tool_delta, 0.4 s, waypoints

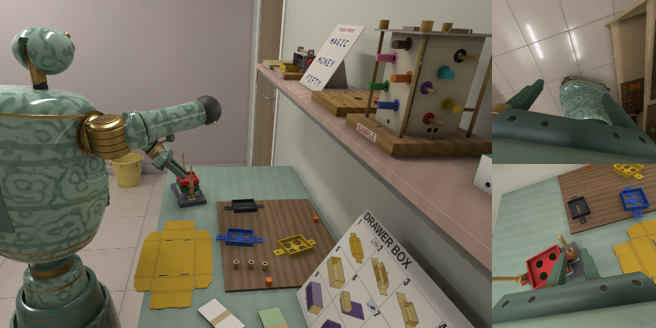R -216 548 1155, 70 71 6, 8 1 -100, 28. L -626 757 1297, 0 100 0, 92 0 -38, 110. Base. Camera 1482, 2 40 92, 100 -4 0

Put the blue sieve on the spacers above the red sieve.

R514559511474500525505 L500500500 B500500500
